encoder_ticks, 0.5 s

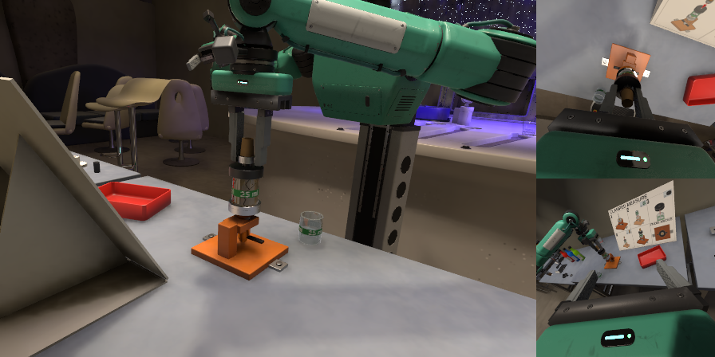R joints 48 61 -36 136 59 -50 -135, 537 -165 324, 69 63 -36, 57 -77 -28, 110. L joints 80 35 -71 74 -101 100 59, 712 265 167, -1 -1 -100, 38 -92 0, 32. Torso joints 634. Camera 1006 665 275, -62 -74 -28, -78 63 6
2594,2747,1636,3601,2722,1480,510,110,2954,2451,1237,2888,897,3183,2714,32,634

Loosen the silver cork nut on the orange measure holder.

2594,2747,1636,3601,2722,1480,510,110,2973,2456,1204,2889,919,3165,1986,32,634
